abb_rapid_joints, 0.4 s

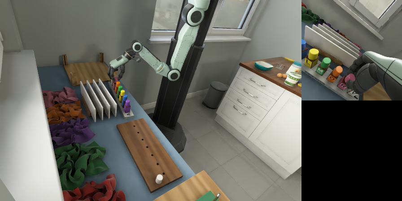R joints 61 -2 128 11 -89 -14, 346 -358 102, 3 -2 -100, 72 -69 4, 15, tips 19 38 148, 30 72 150, 8 73 150, -14 52 67. Torso joints 630. Base. Camera 1262 152 709, -79 -20 -58, -36 92 17
MoveAbsJ [60.8,-1.8,128.0,10.8,-88.5,-13.7], vmax, fine, tool0;
g_MoveTo 15.5;
Set_thumb [19.1,38.0,148.2];
Set_index [30.4,72.1,150.1];
Set_middle [8.2,73.1,149.8];
Set_ring [-13.9,52.1,67.1];
Set_torso [629.8];
Set_base [0.0,0.0,0.0];

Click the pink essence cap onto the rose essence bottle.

MoveAbsJ [60.6,-2.6,126.7,10.7,-86.4,-14.0], vmax, fine, tool0;
g_MoveTo 0.4;
Set_thumb [21.5,66.4,138.1];
Set_index [27.7,55.8,144.0];
Set_middle [7.0,60.1,144.4];
Set_ring [-13.8,52.1,67.0];
Set_base [0.0,0.1,0.0];
